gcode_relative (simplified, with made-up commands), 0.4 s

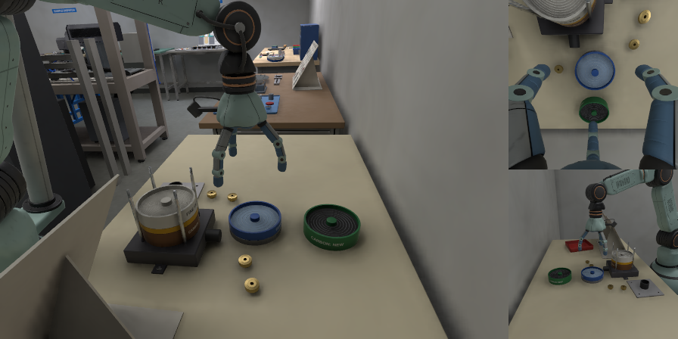R 457 89 167, -1 0 -100, 59 80 -1, 135, tips 0 -76 147, 65 38 147, -65 37 147. Base. Camera 500 -430 431, -4 88 -47, 100 2 -5

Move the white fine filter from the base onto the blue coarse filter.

G91 G1 X-88.5 Y-17.8 Z38.3 A0.0 B0.0 C0.0 S136.0
